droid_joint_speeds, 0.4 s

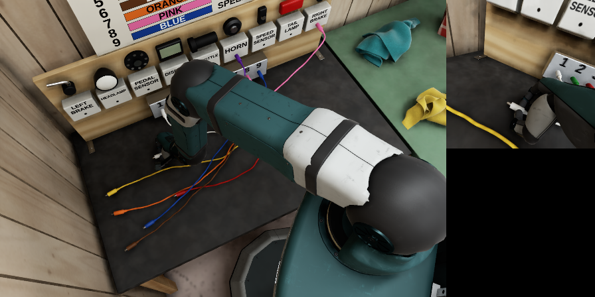R joints 19 96 78 -37 33, 596 -155 -5, 28 25 -93, 70 -71 2, 0, tips 19 35 105, 19 56 106, 6 43 72. Torso joints 935. Base. Camera 188 181 990, 21 -39 -90, -92 -39 -4

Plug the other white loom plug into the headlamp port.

[0.00, -0.06, 0.07, -0.02, 0.00, 1.00, -0.001, -0.001, 0.005, -0.002, 0.000, 0.005, 0.000, 0.000, -0.012, 0.000, 0.000, 0.000, 0.000]
